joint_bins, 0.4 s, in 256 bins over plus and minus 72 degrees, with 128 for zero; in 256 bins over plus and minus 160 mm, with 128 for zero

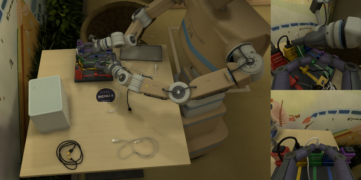R joints 49 18 -63 83 51 -68 114, 640 -263 113, 86 -32 -40, -33 -94 5, 3, tips 0 -7 143, 0 12 147. L joints 65 -5 -75 47 -18 15 151, 535 -182 121, 29 -93 -21, -93 -32 15, 16, tips 0 16 130, 0 -17 131. Torso joints 399. Base. Camera 685 730 1124, -20 -53 -82, -94 34 1

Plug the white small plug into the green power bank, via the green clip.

127 127 129 126 127 130 129 0 128 128 129 128 128 128 128 128 128 127 128 129 128 33 128 128 128 128 128 128 128 128 128 128
